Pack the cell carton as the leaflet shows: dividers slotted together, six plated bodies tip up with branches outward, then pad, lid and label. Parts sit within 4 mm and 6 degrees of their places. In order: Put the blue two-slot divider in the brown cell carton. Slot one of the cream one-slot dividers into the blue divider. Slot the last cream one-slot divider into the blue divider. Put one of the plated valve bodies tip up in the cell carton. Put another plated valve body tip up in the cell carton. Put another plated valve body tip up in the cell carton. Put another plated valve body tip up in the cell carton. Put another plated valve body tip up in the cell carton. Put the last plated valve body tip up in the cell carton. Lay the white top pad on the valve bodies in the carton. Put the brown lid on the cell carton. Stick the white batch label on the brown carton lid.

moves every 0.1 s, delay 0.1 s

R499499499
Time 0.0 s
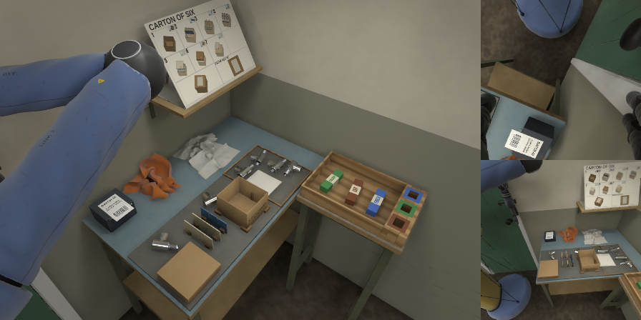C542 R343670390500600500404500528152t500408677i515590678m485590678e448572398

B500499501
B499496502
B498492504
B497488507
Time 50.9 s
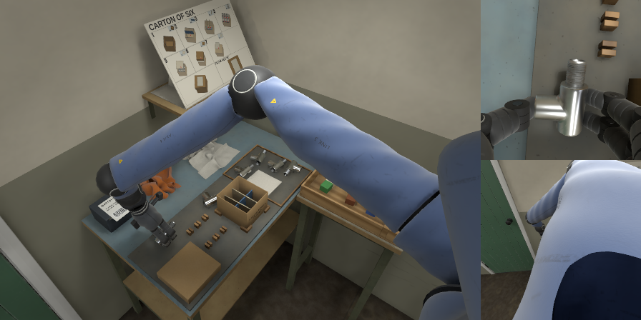C542 R430733417515597521584499446049t500465676i515537678m485536678e508589406

R499498499523470492500e476503477
R499499500523470495500
R499499500523471498500e487504487
R500499500522472501500e495508496
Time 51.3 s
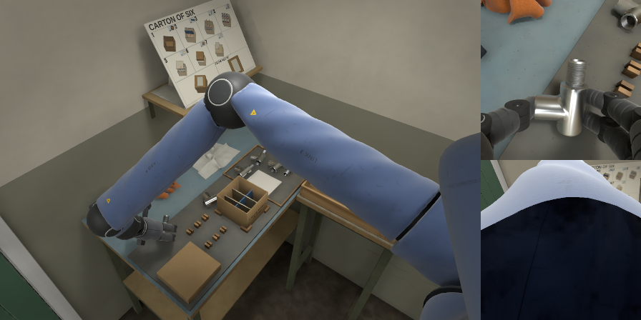C542 R430733418507582557599499489049t500465676i515537678m485536678e497587395

R501500500521472503500
R501500501520473505500
R502500501519474506500
R502500501516477507500e506514509
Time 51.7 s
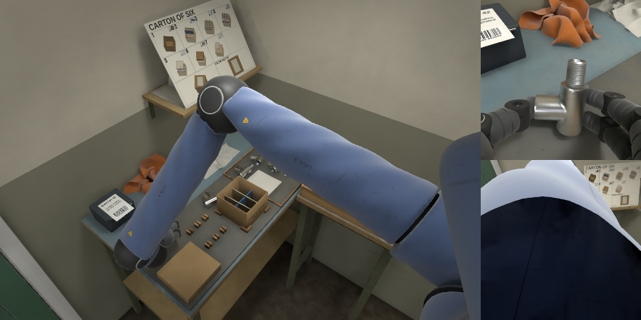C542 R429733420476560576595500531049t500465676i515537678m485536678e494588392

R501500500512481507500e522522527
R502500501508486506500e524518528
R502499500504493504500
R501498498
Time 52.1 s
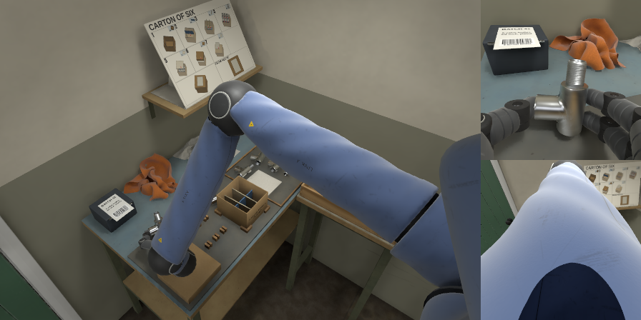C542 R428733421449543575583499556049t500465676i515537678m485536678e500594399

hold
hold
R501499499t500516496i500486496m500485496e501502502
R501501499t500513497i500488497m500487497e504507506
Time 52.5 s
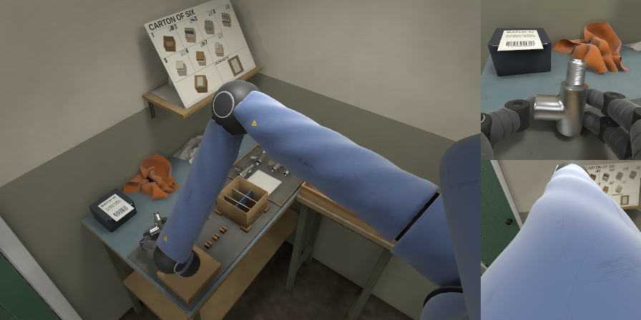C542 R428733421447541574582500558049t500465676i515537678m485536678e502595401

R501503499t500511498i500490498m500488498e506511509
R500504498t500510498i500491498m500489498e506511508
R499502498t500509499m500490499e507509508
R500498498t500508499m500491498e496497497
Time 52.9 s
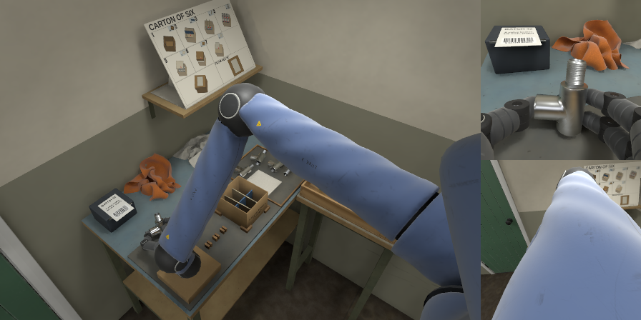C542 R429734421448541575582500558050t500465676i515537678m485537678e506599405

hold
Ri500492498
hold
hold
